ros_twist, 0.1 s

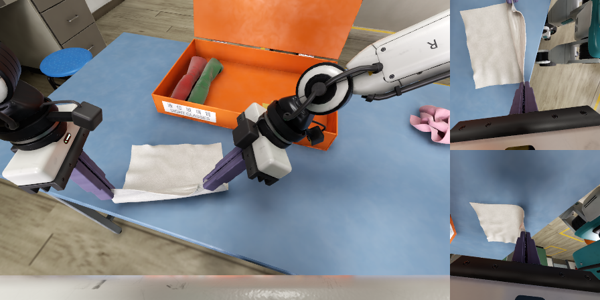R 330 27 81, -13 61 -78, -99 -9 9, 2. L 312 234 76, -7 -8 -99, -99 -9 8, 2. Base. Head 0 55. Camera 142 0 461, 57 0 -82, 0 -100 0

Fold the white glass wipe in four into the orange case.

right_twist: {linear: {x: 0.085, y: 0.010, z: 0.006}, angular: {x: -0.09, y: 0.18, z: 0.01}}
right_gripper: {position: 0.000}
left_twist: {linear: {x: 0.084, y: 0.010, z: 0.008}, angular: {x: 0.00, y: 0.17, z: 0.00}}
left_gripper: {position: 0.000}
cmd_vel: {linear: {x: 0.000, y: 0.000}, angular: {z: 0.00}}
head: {pan: 0.00, tilt: 0.00}
